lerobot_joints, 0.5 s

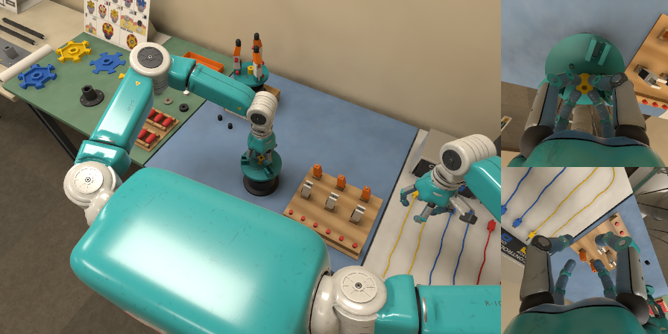R joints 79 95 -68 120 105 -88 -46, 370 -385 225, 0 1 -100, 0 100 1, 46, tips 0 -30 123, 29 0 123, 0 29 123, -29 0 123. L joints 101 35 -94 101 -80 71 48, 416 58 132, 1 1 -100, 82 -57 0, 18, tips 0 16 120, 15 0 121, 0 -15 120, -16 0 120. Torso joints 435. Base. Camera -127 -173 932, 51 25 -82, 42 -91 -2
{"right_j1.pos": 79.0, "right_j2.pos": 94.8, "right_j3.pos": -68.0, "right_j4.pos": 120.3, "right_j5.pos": 105.4, "right_j6.pos": -87.7, "right_j7.pos": -46.2, "right_grip.pos": 36, "right_thumb_x.pos": 0.0, "right_thumb_y.pos": -30.0, "right_thumb_z.pos": 122.8, "right_index_x.pos": 29.4, "right_index_y.pos": 0.0, "right_index_z.pos": 123.2, "right_middle_x.pos": 0.0, "right_middle_y.pos": 29.4, "right_middle_z.pos": 123.2, "right_ring_x.pos": -29.4, "right_ring_y.pos": 0.0, "right_ring_z.pos": 123.2, "left_j1.pos": 101.2, "left_j2.pos": 34.8, "left_j3.pos": -93.6, "left_j4.pos": 100.7, "left_j5.pos": -79.8, "left_j6.pos": 71.4, "left_j7.pos": 48.3, "left_grip.pos": 14, "left_thumb_x.pos": 0.0, "left_thumb_y.pos": 15.7, "left_thumb_z.pos": 120.3, "left_index_x.pos": 15.4, "left_index_y.pos": 0.0, "left_index_z.pos": 120.6, "left_middle_x.pos": 0.0, "left_middle_y.pos": -15.4, "left_middle_z.pos": 120.3, "left_ring_x.pos": -15.7, "left_ring_y.pos": 0.0, "left_ring_z.pos": 120.5, "t1.pos": 435.5, "forward.pos": 0.0, "left.pos": 0.0, "turn_left.pos": 0.0}

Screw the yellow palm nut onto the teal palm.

{"right_j1.pos": 79.0, "right_j2.pos": 94.8, "right_j3.pos": -68.0, "right_j4.pos": 120.3, "right_j5.pos": 105.4, "right_j6.pos": -87.7, "right_j7.pos": -46.3, "right_grip.pos": 37, "right_thumb_x.pos": 0.0, "right_thumb_y.pos": -30.1, "right_thumb_z.pos": 122.7, "right_index_x.pos": 29.7, "right_index_y.pos": 0.0, "right_index_z.pos": 123.3, "right_middle_x.pos": 0.0, "right_middle_y.pos": 29.8, "right_middle_z.pos": 123.3, "right_ring_x.pos": -29.7, "right_ring_y.pos": 0.0, "right_ring_z.pos": 123.3, "left_j1.pos": 98.0, "left_j2.pos": 34.8, "left_j3.pos": -90.0, "left_j4.pos": 100.7, "left_j5.pos": -82.6, "left_j6.pos": 74.4, "left_j7.pos": -15.5, "left_grip.pos": 3, "left_thumb_x.pos": 0.0, "left_thumb_y.pos": -0.2, "left_thumb_z.pos": 111.0, "left_index_x.pos": -10.0, "left_index_y.pos": 0.0, "left_index_z.pos": 104.1, "left_middle_x.pos": 0.0, "left_middle_y.pos": 8.8, "left_middle_z.pos": 105.0, "left_ring_x.pos": 9.2, "left_ring_y.pos": 0.0, "left_ring_z.pos": 104.4, "t1.pos": 435.2, "forward.pos": 0.0, "left.pos": 0.0, "turn_left.pos": 0.0}
